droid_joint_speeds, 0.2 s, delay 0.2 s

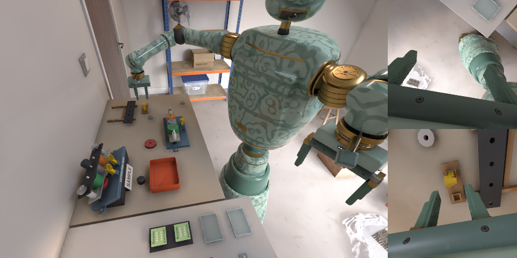R joints 101 74 -113 88 119 -89 -30, 432 -503 995, -2 -1 -100, 94 -35 -1, 41. L joints 72 87 -44 130 158 -139 99, 301 379 1176, 0 0 -100, 0 -100 0, 110. Torso joints 401. Base. Camera 695 433 1528, -43 -65 -63, -84 54 2

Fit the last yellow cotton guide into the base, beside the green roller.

[-0.21, -0.05, -0.01, -0.01, -0.15, 0.34, -0.03, 0.73, 0.00, 0.00, 0.00, 0.00, 0.00, 0.00, 0.00, 0.00, 0.000, 0.000, 0.000, 0.00]
